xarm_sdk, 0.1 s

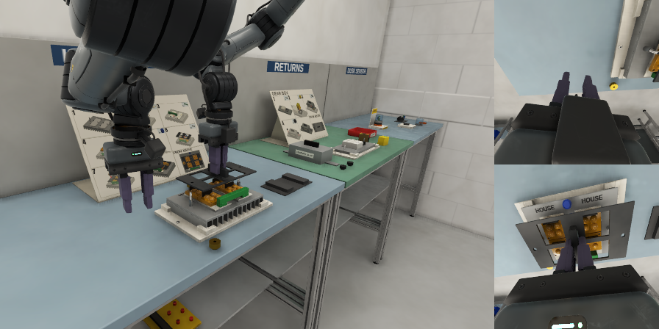R 216 -11 120, 1 0 -100, 0 -100 0, 11. L 180 237 115, 0 0 -100, -26 -97 0, 28. Base. Camera -316 488 381, 62 -72 -32, -74 -67 5
right.set_servo_cartesian([215.9, -10.7, 120.2, 179.9, -0.4, 0.1])
right.set_gripper_position(104)
left.set_servo_cartesian([179.9, 236.8, 114.6, 179.9, 0.0, -15.1])
left.set_gripper_position(253)
base.move(0.0, 0.0, 0.0)

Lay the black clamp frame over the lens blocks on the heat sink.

right.set_servo_cartesian([212.6, -4.4, 109.2, 180.0, -0.3, 0.2])
right.set_gripper_position(0)
left.set_servo_cartesian([180.8, 235.8, 114.4, 179.9, 0.0, -15.0])
